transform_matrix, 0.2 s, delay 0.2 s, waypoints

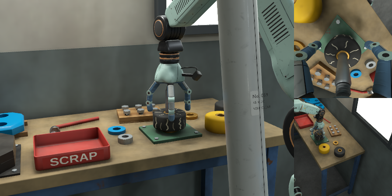R 472 86 77, -1 0 -100, -19 98 1, 121, tips 0 -69 147, 59 34 146, -60 34 147. Base. Camera -443 477 377, 91 -32 -25, -33 -94 -2
matrix: -0.982 -0.189 -0.011 0.472 -0.189 0.982 0.003 0.086 0.010 0.005 -1.000 0.077; gripper: 0.121; thumb: 0.000 -0.069 0.147; index: 0.059 0.034 0.146; middle: -0.060 0.034 0.147
base: 0.000 0.000 0.000

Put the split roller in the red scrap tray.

matrix: -0.982 -0.189 -0.008 0.472 -0.189 0.982 0.003 0.086 0.007 0.005 -1.000 0.068; index: 0.060 0.034 0.146
